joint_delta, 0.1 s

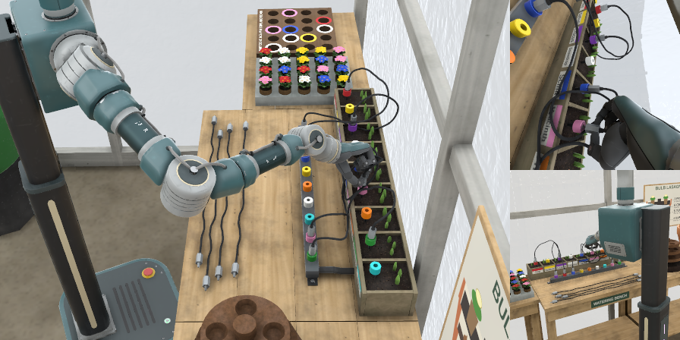R joints 40 65 -51 89 36 -36 -9, 631 -424 136, 37 -53 -77, 83 55 2, 3, tips 15 34 107, 18 58 109, 7 45 62, -10 43 56, -22 42 51. Torso joints 763. Base. Camera -40 -1353 1192, 28 69 -67, 92 -40 -3

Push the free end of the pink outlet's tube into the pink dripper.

R490495498495494505507497t504516491i503484490m500500499r500500500l500500500 B500500500
